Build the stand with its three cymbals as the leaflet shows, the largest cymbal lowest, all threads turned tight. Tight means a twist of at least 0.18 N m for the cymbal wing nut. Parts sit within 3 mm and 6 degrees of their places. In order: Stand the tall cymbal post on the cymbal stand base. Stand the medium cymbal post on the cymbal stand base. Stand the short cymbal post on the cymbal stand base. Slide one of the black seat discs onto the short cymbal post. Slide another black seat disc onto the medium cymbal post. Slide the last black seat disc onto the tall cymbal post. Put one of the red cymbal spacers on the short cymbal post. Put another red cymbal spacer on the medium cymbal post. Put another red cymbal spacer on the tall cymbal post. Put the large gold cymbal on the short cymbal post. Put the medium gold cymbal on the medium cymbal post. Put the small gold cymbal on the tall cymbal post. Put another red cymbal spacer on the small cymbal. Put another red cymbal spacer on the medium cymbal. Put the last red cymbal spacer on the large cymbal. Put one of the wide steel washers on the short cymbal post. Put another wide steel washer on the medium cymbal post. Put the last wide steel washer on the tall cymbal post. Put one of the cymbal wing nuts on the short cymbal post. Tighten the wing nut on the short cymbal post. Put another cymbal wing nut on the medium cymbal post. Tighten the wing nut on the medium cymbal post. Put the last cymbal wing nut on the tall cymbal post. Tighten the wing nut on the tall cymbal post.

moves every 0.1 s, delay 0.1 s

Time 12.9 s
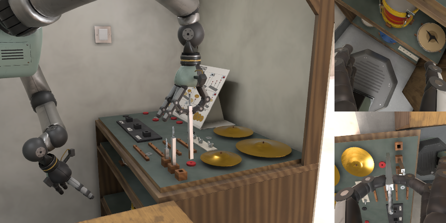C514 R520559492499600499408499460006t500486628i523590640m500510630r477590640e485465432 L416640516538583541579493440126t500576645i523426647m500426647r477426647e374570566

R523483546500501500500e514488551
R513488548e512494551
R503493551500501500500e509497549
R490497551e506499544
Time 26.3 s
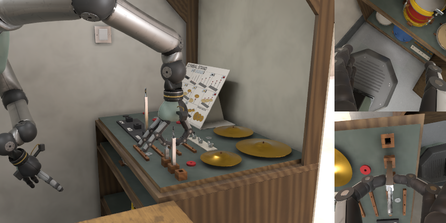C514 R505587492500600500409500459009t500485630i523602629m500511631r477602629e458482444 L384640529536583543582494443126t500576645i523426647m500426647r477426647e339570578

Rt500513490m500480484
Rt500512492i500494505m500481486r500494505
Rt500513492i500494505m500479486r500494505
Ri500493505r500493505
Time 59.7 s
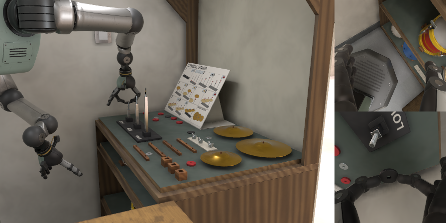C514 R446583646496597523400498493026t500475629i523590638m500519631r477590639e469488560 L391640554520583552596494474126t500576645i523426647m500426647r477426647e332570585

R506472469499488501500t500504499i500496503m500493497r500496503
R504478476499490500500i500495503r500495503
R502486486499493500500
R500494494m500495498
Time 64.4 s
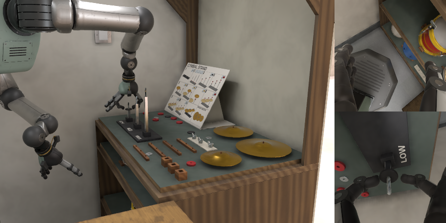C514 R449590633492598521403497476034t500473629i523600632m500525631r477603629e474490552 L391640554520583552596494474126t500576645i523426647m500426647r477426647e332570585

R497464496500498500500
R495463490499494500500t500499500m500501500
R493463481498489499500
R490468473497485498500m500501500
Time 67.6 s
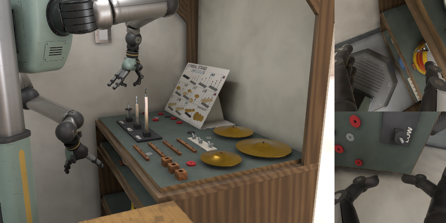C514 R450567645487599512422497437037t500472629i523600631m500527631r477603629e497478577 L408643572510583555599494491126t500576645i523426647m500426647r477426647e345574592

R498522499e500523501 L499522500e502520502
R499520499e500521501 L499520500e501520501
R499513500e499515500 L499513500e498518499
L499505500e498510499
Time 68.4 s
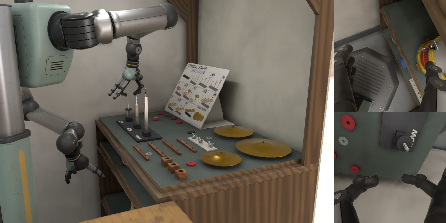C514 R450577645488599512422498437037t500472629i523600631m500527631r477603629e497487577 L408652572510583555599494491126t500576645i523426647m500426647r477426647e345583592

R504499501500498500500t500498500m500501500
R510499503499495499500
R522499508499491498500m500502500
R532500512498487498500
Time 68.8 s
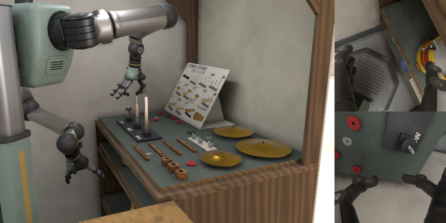C514 R455577647488599510427498432039t500471629i523600631m500528631r477603629e496486577 L408652572510583555599494491126t500576645i523426647m500426647r477426647e345583592

R538501514498484497500t500499500
R538503514498482496500t500499500m500501500
R538508513498482496500
R535514513498482496500
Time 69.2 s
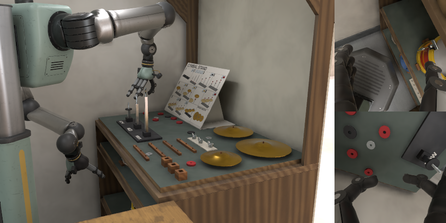C514 R472579654491599504447498415041t500470629i523600631m500529631r477603629e493485581 L408652572510583555599494491126t500576645i523426647m500426647r477426647e345583592

R533519512499483496500
R531522511500483496500t500499500m500501500
R530524510500482496500
R530526510500482495500
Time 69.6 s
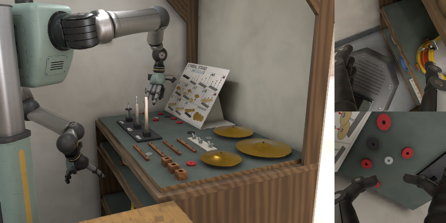C514 R487589659495600500471499404042t500469629i523600631m500529631r477603629e486490589 L408652572510583555599494491126t500576645i523426647m500426647r477426647e345583592

R526525509500484496500
R521523507500487496500e485526515
R511513504500493497500
hold
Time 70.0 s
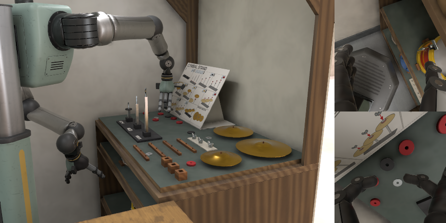C514 R496598663500600499489499401043t500469629i523600631m500530631r477603629e480499594 L408652572510583555599494491126t500576645i523426647m500426647r477426647e345583592

hold
R498498499501500500500
R499499499
hold
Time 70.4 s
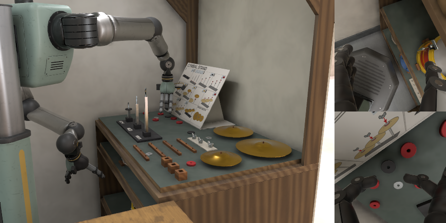C514 R496598663500600500489500401043t500469629i523600631m500530631r477603629e481498594 L408652572510583555599494491126t500576645i523426647m500426647r477426647e345583592

hold
hold
R498508500
R498517501
R498521501e489524507
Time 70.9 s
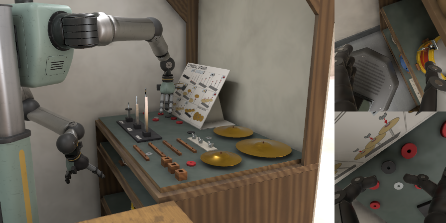C514 R496601663500600500489500401043t500469629i523600631m500530631r477603629e479501595 L408652572510583555599494491126t500576645i523426647m500426647r477426647e345583592

R499518502e489522507
R499514500e491518506
R498510499e493513505
R499505498e495507503
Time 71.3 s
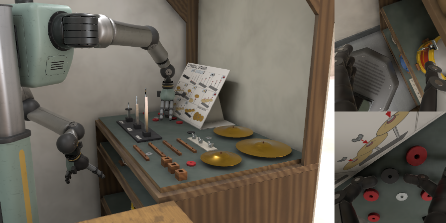C514 R496609664500600500489500401043t500469629i523600631m500530631r477603629e476509597 L408652572510583555599494491126t500576645i523426647m500426647r477426647e345583592

R499501499e497503503
hold
Rt500503501i500502498m500499501
Rt500506501m500495501
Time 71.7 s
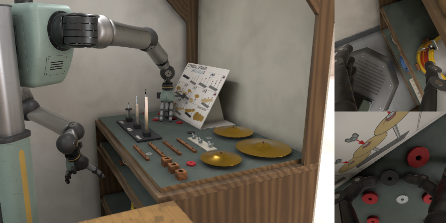C514 R496609664500600500489500401043t500469628i523601631m500530630r477603629e476509597 L408652572510583555599494491126t500576645i523426647m500426647r477426647e345583592

hold
hold
Rt500503500m500495500
Rm500495500
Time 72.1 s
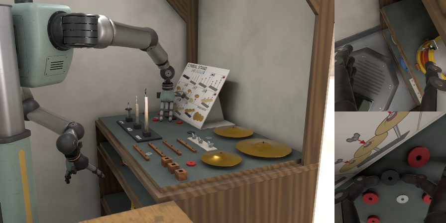C514 R496609664500600500489500401035t500473629i523600632m500527631r477603629e476509597 L408652572510583555599494491126t500576645i523426647m500426647r477426647e345583592

Rt500503500m500495500
Rm500495500
Rt500503500m500495500
Rt500504500m500499500
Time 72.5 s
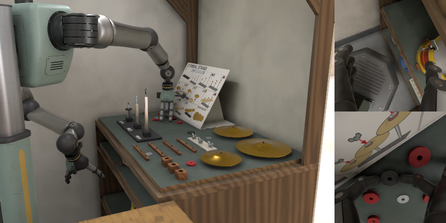C514 R496609664500600501489500401028t500475629i523600632m500521631r477603629e476509597 L408652572510583555599494491126t500576645i523426647m500426647r477426647e345583592

Rt500500499m500498499
Rt500502499i500499500m500495498r500497503
Ri500496503r500493506
Rt500503499i500495504m500495498r500492506
Rt500504499i500494504r500493506
Ri500495504r500494505
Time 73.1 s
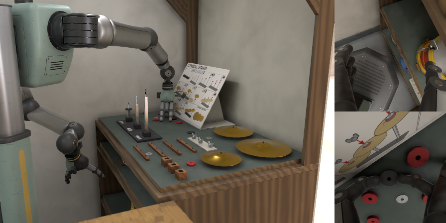C514 R496609664500600500489499401026t500475629i523596634m500519630r477597634e476509597 L408652572510583555599494491126t500576645i523426647m500426647r477426647e345583592

Rm500496499r500494505
R499500500i500496503
R499495500
R499488501
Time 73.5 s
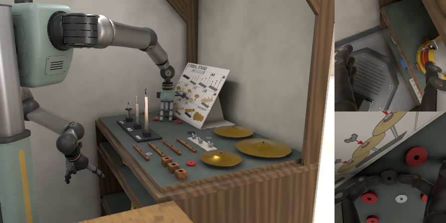C514 R496608664500600499489499401026t500476629i523593637m500519630r477594636e476508597 L408652572510583555599494491126t500576645i523426647m500426647r477426647e345583592

R497477500
R494468497501502500500
R482466490500508500500
R472467484500514500500
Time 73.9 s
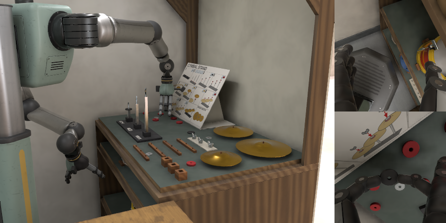C514 R493597662500600500484500401026t500476629i523589640m500519630r477592638e482499593 L408652572510583555599494491126t500576645i523426647m500426647r477426647e345583592

R470472484500514500500
R476479487500511500500
R485489492499507500500
hold
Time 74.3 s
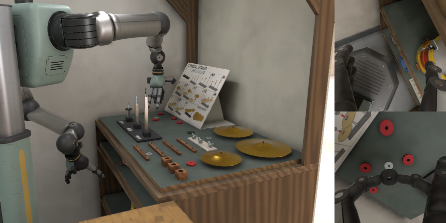C514 R484588657500600500468501405026t500476629i523589640m500519630r477592638e489493586 L408652572510583555599494491126t500576645i523426647m500426647r477426647e345583592

hold
hold
B500500499
B500503492
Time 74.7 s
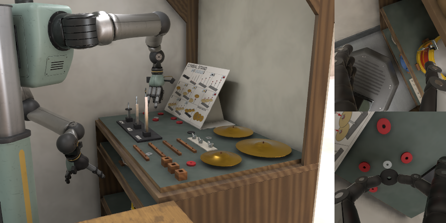C514 R484588657500600500468500405026t500476629i523589640m500519630r477592638e489493587 L408652572510583555599494491126t500576645i523426647m500426647r477426647e345583592

B501508480
B501515465
B501520452
B502525441
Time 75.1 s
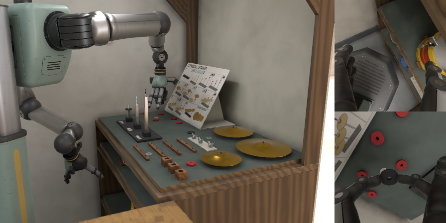C514 R490588648500600500459500409026t500476629i523589640m500519630r477592638e488493578 L407652571516583553598494481126t500576645i523426647m500426647r477426647e346583597

B502527434
B502529428
B503530427
B503530428
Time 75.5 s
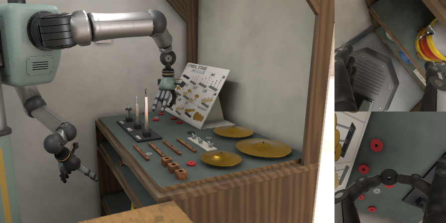C514 R500588627500600500441500419026t500476629i523589640m500519630r477592638e484493559 L403652569526583549592494461126t500576645i523426647m500426647r477426647e349583607

B502527433
B502523443
B502520453
B501515464
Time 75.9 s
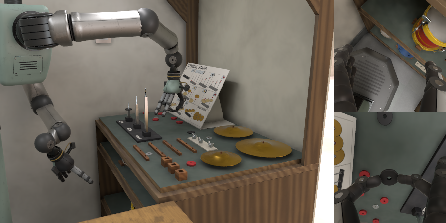C514 R506588608500600500428500431026t500476629i523589640m500519630r477592638e478493543 L400652568535583544584494446126t500576645i523426647m500426647r477426647e353583615

B500508479
hold
hold
hold
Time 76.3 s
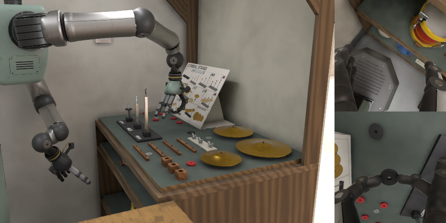C514 R506588603500600500425500434026t500476629i523589640m500519630r477592638e476493540 L399652567536583542582494443126t500576645i523426647m500426647r477426647e354583616

hold
hold
R491483501500505500500e499487499
R483467501500511500500e498472494
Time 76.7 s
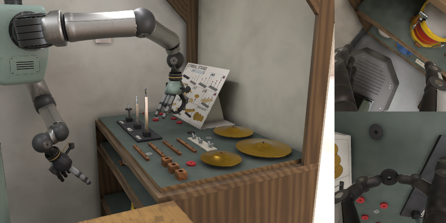C514 R505586604500600500423500436026t500476629i523589640m500519630r477592638e476491540 L399652568536583542582494443126t500576645i523426647m500426647r477426647e354583616

R478458501500514499500e496463492
R474456501500515500500e494463493
R471454502500517500500e491461495
R469458502500517500500e490465495
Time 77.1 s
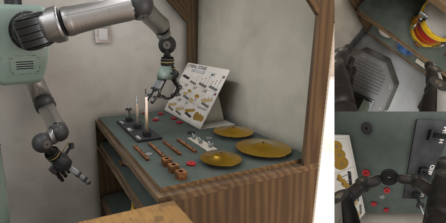C514 R495567604501600500411501455026t500476629i523589640m500519630r477592638e474475535 L399652567536583542582494443126t500576645i523426647m500426647r477426647e354583616

R462468503500517500500e491472496
R456479502500517501500e492478497
R451489503500516501500e493484500
R450496503500515501500e496493502
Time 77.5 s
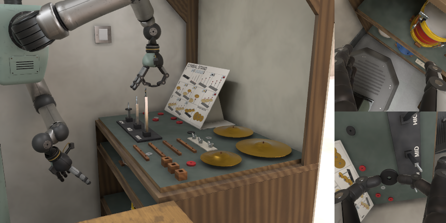C514 R477558604501600500402501479026t500476629i523589640m500519630r477592638e470464533 L399652567536583542582494443126t500576645i523426647m500426647r477426647e354583616

R457499502500513501500
R466499502500510500500
R481499501500506500500
hold
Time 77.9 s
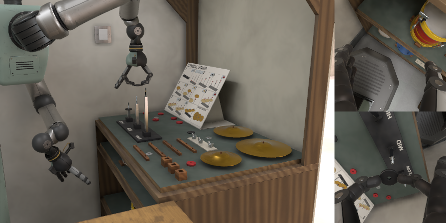C514 R463557605501600500400501494026t500476629i523589640m500519630r477592638e470464534 L399652568536583542582494443126t500576645i523426647m500426647r477426647e354583616

R498500500
hold
R498501500
R498507496
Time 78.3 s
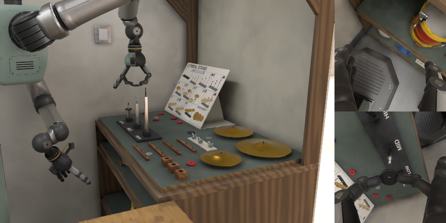C514 R463558605500600500400500494026t500476629i523589640m500519630r477592638e470464534 L399652568536583542582494443126t500576645i523426647m500426647r477426647e354583616

R497514492
R498517492
R498517495
R498514500
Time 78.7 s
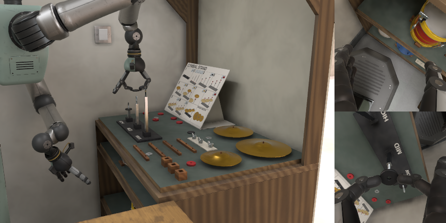C514 R462565602500600500400500494026t500476629i523589640m500519630r477592638e472468533 L399652567536583542582494443126t500576645i523426647m500426647r477426647e354583616

R498509503
R499504503
hold
hold
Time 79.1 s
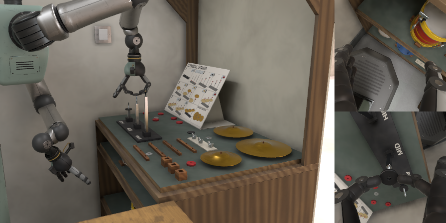C514 R462568603500600500400500494026t500476629i523589640m500519630r477592638e472470534 L399652568536583542582494443126t500576645i523426647m500426647r477426647e354583616

R498499500
hold
R499499500
R499500500
R499501500
R499502501
R499502502
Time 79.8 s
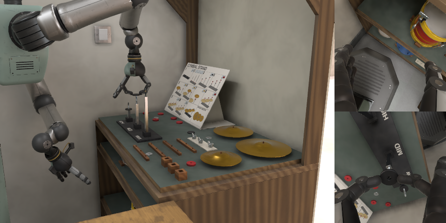C514 R463568603500600500400500494026t500476629i523589640m500519630r477592638e472470534 L399652567536583542582494443126t500576645i523426647m500426647r477426647e354583616

R499502502
hold
hold
hold
